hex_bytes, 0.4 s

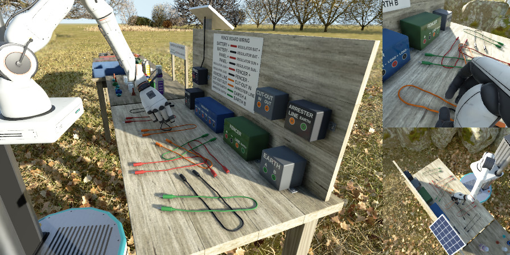R -104 449 1065, 38 91 18, 43 0 -90, 8, tips 25 46 154, 25 88 156, 9 62 105, -14 57 94, -30 56 84. Base. Camera 495, 0 42 91, 100 0 0

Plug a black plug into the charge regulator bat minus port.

95B7EE9E5800800800F0B800800800800800800800800800800800800800800800800800800
